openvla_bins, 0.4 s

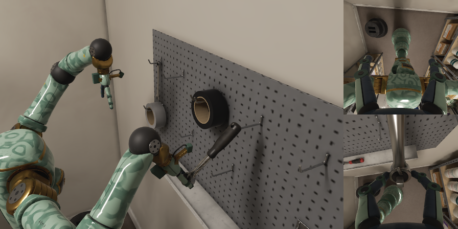R 37 157 677, 53 57 62, 39 49 -78, 31, tips 0 -22 97, 0 20 97. L -218 -47 928, -1 88 47, 48 42 -77, 83, tips 0 50 96, 0 -49 97. Camera 1896, 0 -88 -47

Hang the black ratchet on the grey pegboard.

126 124 133 136 131 134 37 128 154 111 128 96 98 128 128 128 128 128 128 255 128 128 128 128 128 128
